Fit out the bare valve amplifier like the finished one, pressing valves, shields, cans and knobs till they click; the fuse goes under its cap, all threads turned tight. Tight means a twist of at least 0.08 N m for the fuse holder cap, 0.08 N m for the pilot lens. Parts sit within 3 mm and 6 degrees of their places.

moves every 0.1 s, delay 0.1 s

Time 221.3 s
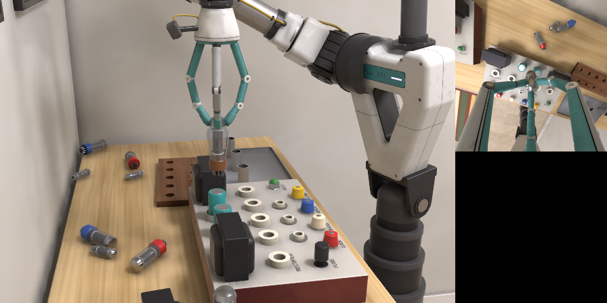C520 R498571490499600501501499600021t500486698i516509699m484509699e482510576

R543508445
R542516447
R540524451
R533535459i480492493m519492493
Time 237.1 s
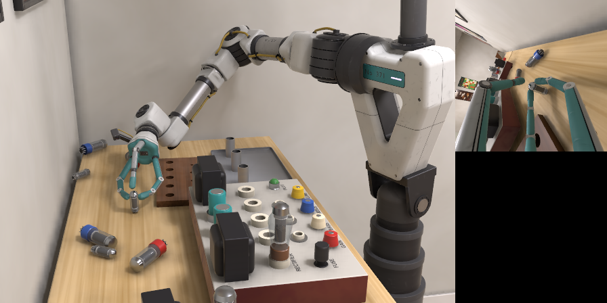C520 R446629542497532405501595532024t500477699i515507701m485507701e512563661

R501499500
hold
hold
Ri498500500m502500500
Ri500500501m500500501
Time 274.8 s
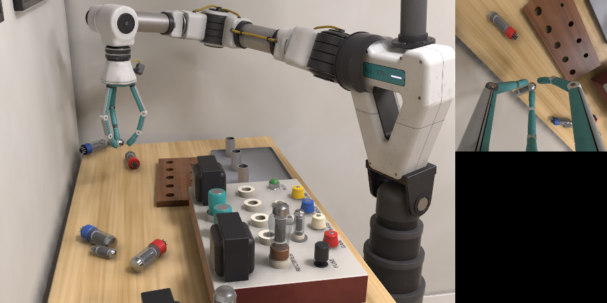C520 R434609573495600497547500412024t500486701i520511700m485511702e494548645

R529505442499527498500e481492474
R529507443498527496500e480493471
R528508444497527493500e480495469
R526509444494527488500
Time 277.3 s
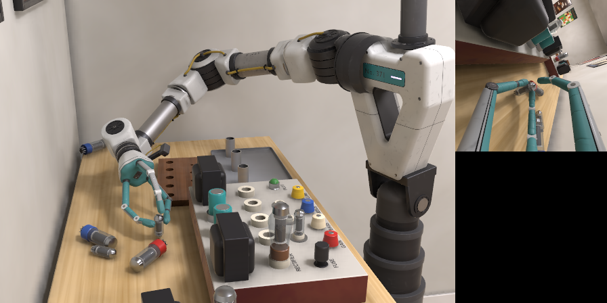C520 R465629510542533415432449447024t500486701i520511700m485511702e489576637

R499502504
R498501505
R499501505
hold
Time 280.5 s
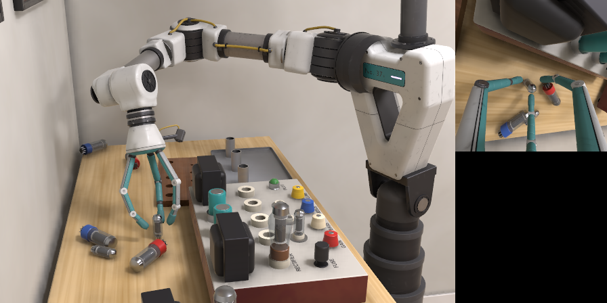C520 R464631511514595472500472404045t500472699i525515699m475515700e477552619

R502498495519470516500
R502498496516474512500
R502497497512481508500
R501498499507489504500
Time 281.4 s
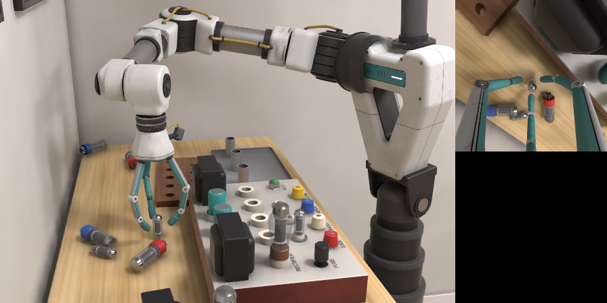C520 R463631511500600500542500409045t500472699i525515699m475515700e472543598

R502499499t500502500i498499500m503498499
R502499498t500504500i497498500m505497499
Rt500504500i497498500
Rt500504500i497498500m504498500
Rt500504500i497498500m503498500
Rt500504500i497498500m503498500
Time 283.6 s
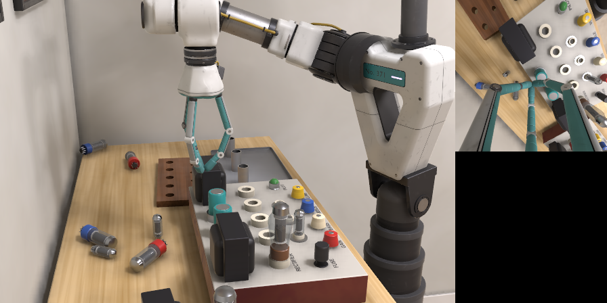C520 R491597502499600500561500421001t500495700i507504699m494504700e476525589

R562507482500490499500i496498500
R561513482500491499500t500505499i495498498m506496498
R557520483500491500500t500506498i494496497m508495497
R550525485500491500500
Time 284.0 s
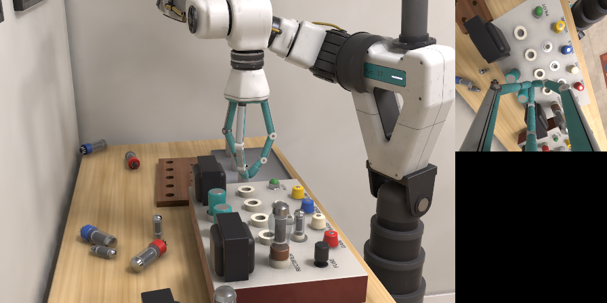C520 R510598497499600500569501428000t500495700i506503701m495504700e476522576

R536525489500493499500t500506498i494496497
R522521494500495499500
R510513498
hold
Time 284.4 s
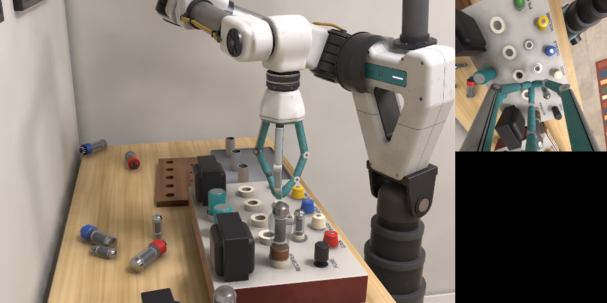C520 R526607492499600501576501435000t500496700i506503700m495504700e477524564

R502501500
hold
Rm507496497
Rt500505498
Ri494497498
hold
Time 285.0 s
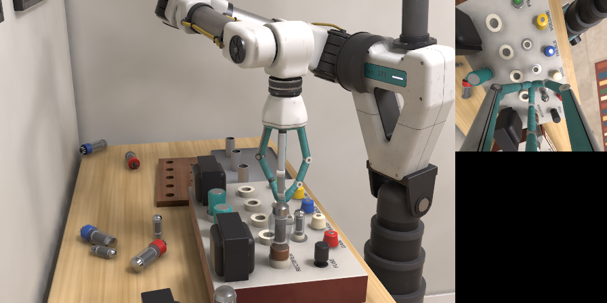C520 R527609492500600500577500436000t500496700i506504700m496504700e477524564

R501500500
Rt500505498
Rm506496497
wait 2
R497492501t500502498i496497498m504497498
R490485503t500494499i503501499m497502499
R471480508t500485500i510506500m488507500
R453481513500501500500t500484500i512507500m486508500
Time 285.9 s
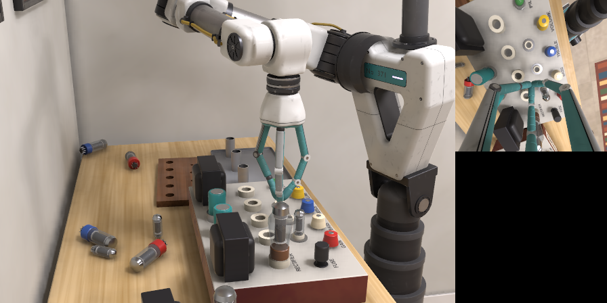C520 R526608492500600500577500436000t500495699i506503700m495504700e477524566

R437488518e493508551
R430495521500501500500t500496500e494512552
R427503522500501501500m499500500e496514548
R427508522500502501500
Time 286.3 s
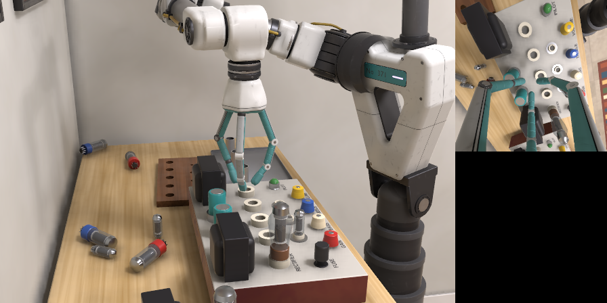C520 R506603498501600500576499435030t500478699i518510700m481512700e475526581

R428514521t500501500m501499500
R430519520
R435527519500501501500
R443533517
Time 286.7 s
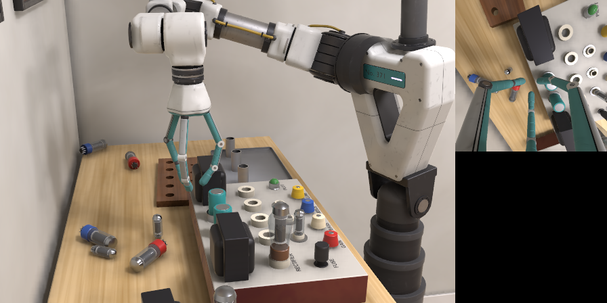C520 R480607505501600500575499434030t500479699i518510700m482511700e474532594

R461532512500501501500
R478527507
R492516503
hold
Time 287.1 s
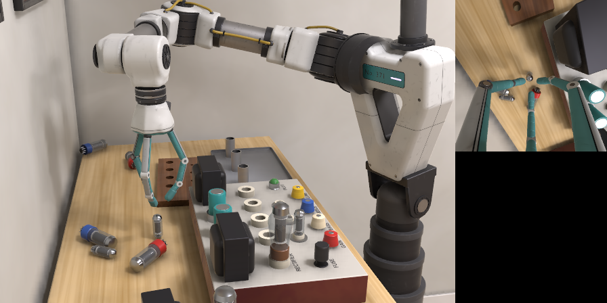C520 R464618510501600500575499433029t500479699i518510700m482511700e473539599

hold
hold
R503503500
R503507500
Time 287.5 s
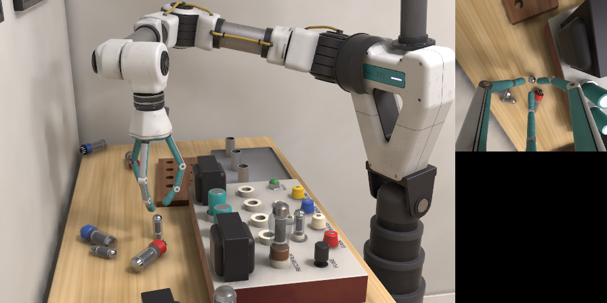C520 R463620511500600500575500433029t500479699i518510700m482511700e473540599

R503513500
R502517500
R502519499
R502519499e499506498
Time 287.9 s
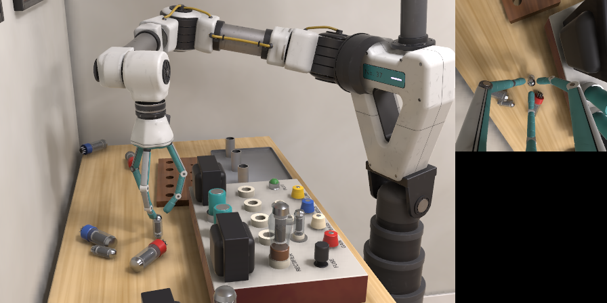C520 R463625511500600500575500433029t500479699i518510700m482511700e472542599

R502516500e499505497
R501510500
R501505500
hold
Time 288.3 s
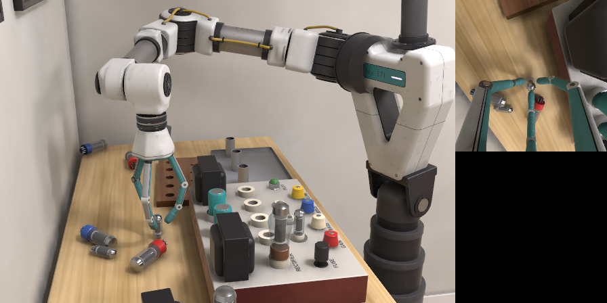C520 R464631511500600500575500433029t500479699i518510700m482511700e472544598

hold
hold
Rt500504500i496498500m504497500
hold
Rt500504500i496498500m504497500
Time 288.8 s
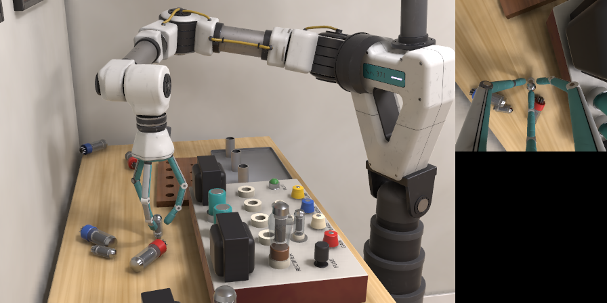C520 R463631511500600500575500433025t500481699i516509700m484509700e472544598

Rt500504500i496497500m505497500
Rt500504500i496497500
Rt500500501i499500500m501500500
Rt500504498i493496497m507496497
Rt500510496i487493494m513492494
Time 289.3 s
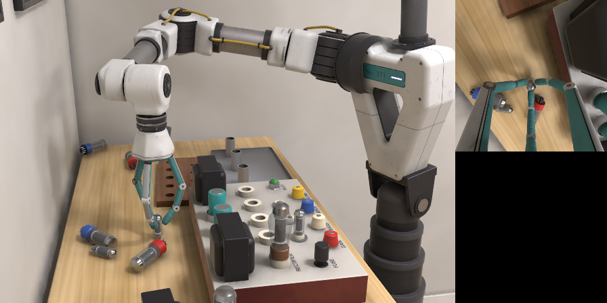C520 R463631511500600500575500433018t500484700i513508700m487507700e472544598

Rt500514494i482490492m518490492
Rt500513496
R501497500i484490493
R501492500
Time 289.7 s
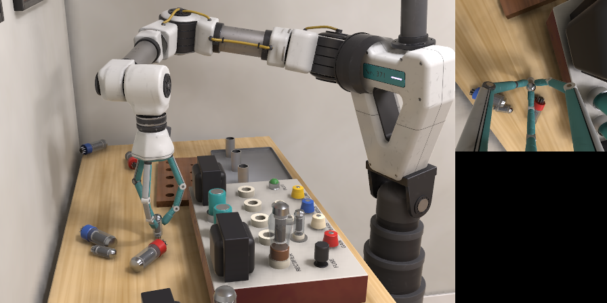C520 R463631511500600500575500433015t500486698i512507699m488507699e472544598

R501482500
R502471499
R505459498501500500500
R510449497
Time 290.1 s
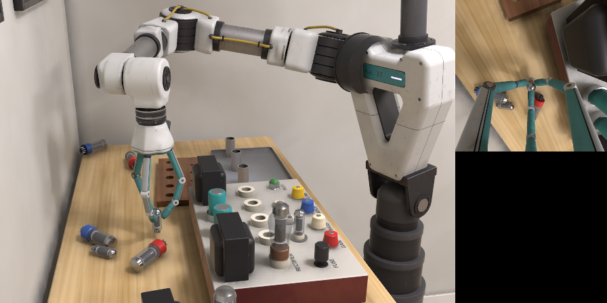C520 R463626511500600499575500433015t500486699i512507699m488507699e472542599

R520444494
R533446490500499500500
R545454487
R553463484e505475484
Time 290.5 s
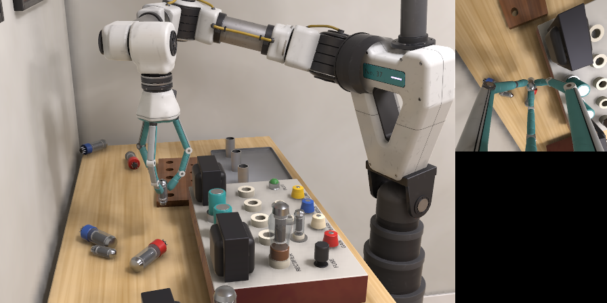C520 R469608509500600500575500433015t500486699i512507699m488507699e474535598

R559472483501499500500e504477481
R562479482
R564486481
R565493481500499500500
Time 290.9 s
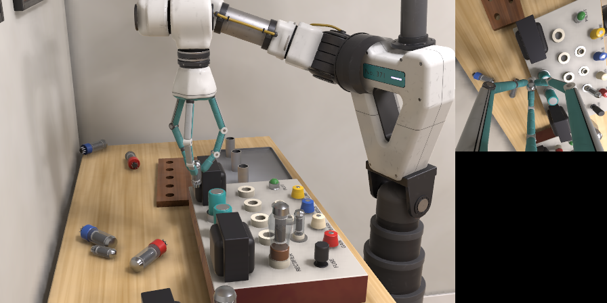C520 R488598503499600500575501434015t500486699i512507699m488507699e475526590

R565500481
R564507481500498499500
R560516482
R555525484
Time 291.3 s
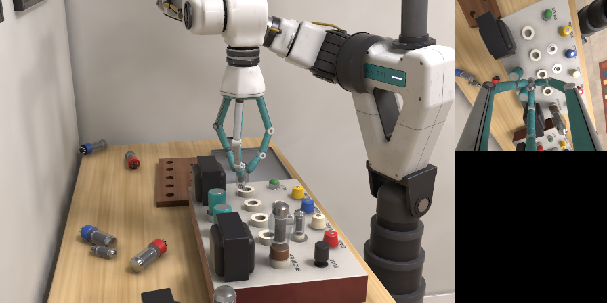C520 R510597497499600501576501435015t500486699i512507699m488506699e476522578

R542529488
R527527493
R513520497
hold
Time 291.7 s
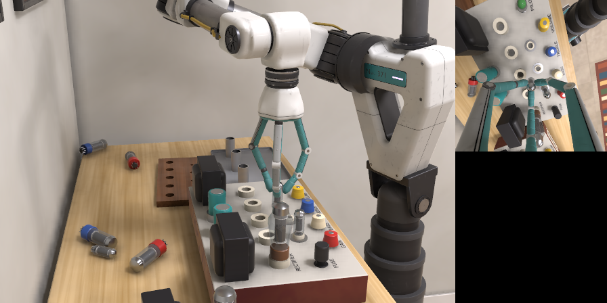C520 R526606492499600501577501436015t500486699i512507699m488507699e477523565

hold
hold
R501499499500499500500
hold
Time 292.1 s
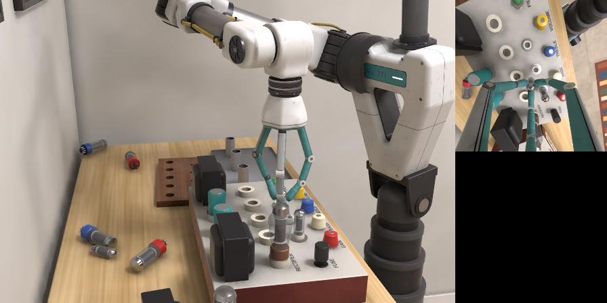C520 R527609492500600501577500436015t500486699i512507699m488506699e477524564

hold
R504500504
R508501508
R512503514
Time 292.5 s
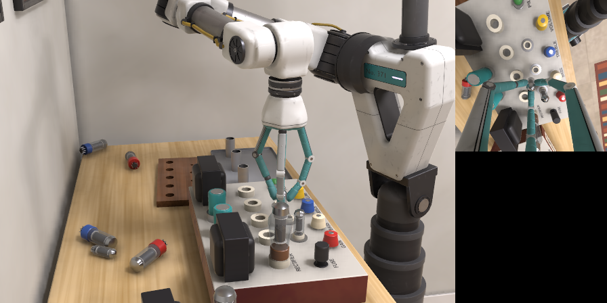C520 R527609492500600501577500437015t500486699i512507699m488507699e477524564

R514505516
R512508513
R507510506
R504509502
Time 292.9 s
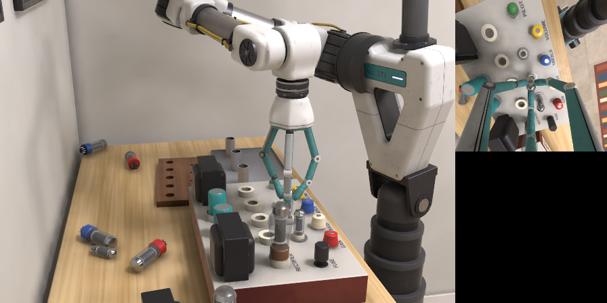C520 R531611497500600500577500437015t500486699i512507699m488507699e477524565

R502507499
Re499500502
hold
hold
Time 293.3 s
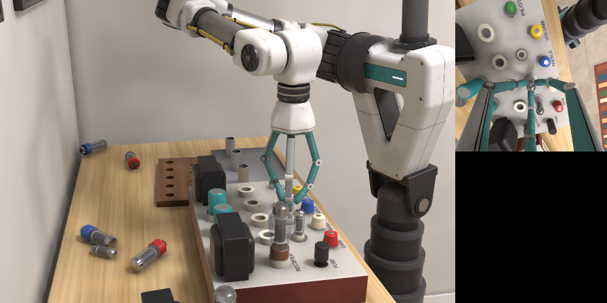C520 R531613498500600500577500437015t500486699i512507699m489506699e476525565

hold
R501504500
R501506500
R501508500
R501509500
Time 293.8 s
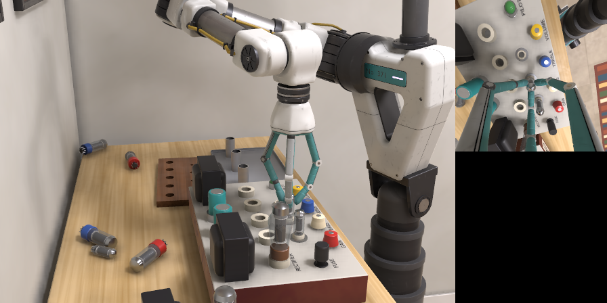C520 R531614498500600500577500437015t500486699i512507699m489506699e477524565

hold
hold
R501504499
Ri484491494m515491494
R501502499
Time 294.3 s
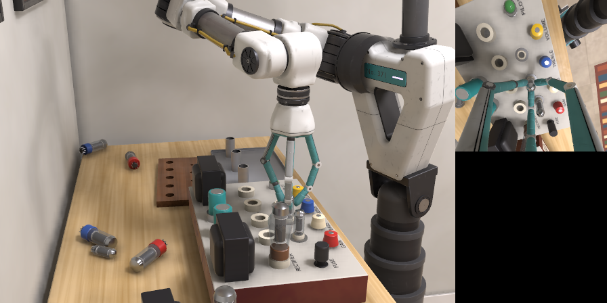C520 R531614498500600501577500437015t500485699i512507698m489506698e477525565

hold
R501502500
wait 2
R501502499t500506498i492495497m508495497
Rt500499500i500499500m501500500
Ri501500500m499500500
Rt500499500i501501500m499501500
Rt500498500i501501500m498501500
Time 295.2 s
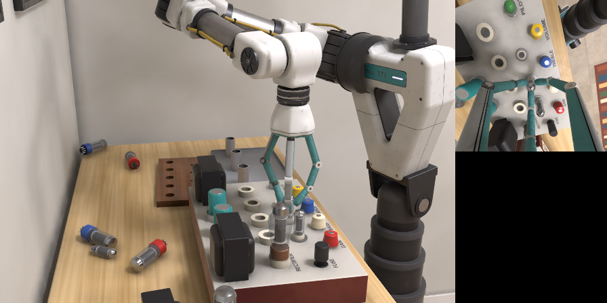C520 R531615498500600501577500437018t500484699i514507699m488507699e477525565

Rt500497500i502501500m498501500
Rt500492500i506504500m493504500
Rt500494500m493505500
Rt500496501i505503501m494504501
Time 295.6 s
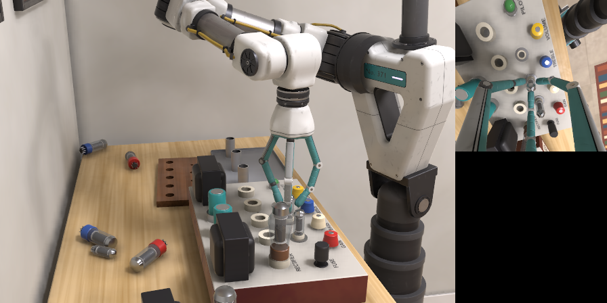C520 R531615497500600501577500437029t500477699i518510699m483509699e476525564

hold
hold
hold
R501494500t500498500i502501500m498501500
R502487500t500497500
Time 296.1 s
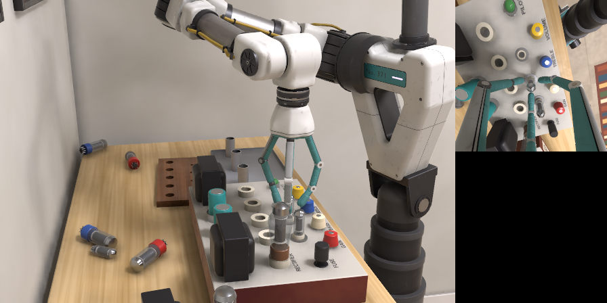C520 R531615498500600501577500437037t500475700i522512700m478512700e476525565

R502475500i502501500m498501500
R499466502500501500500
R488461516501506501500
R475461532502511502500
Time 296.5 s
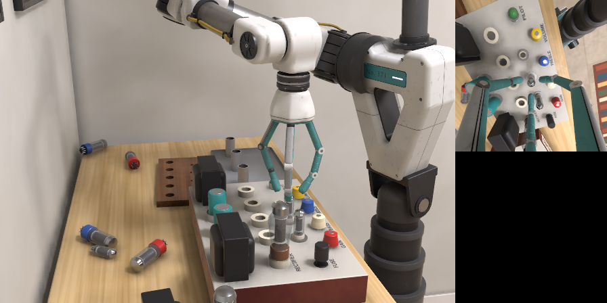C520 R530606498500600500577500436042t500472700i524513700m476514700e477522567

R464468548503515503500
R458477556503516503500
R454486559503516503500
R453491560503517503500e509512579
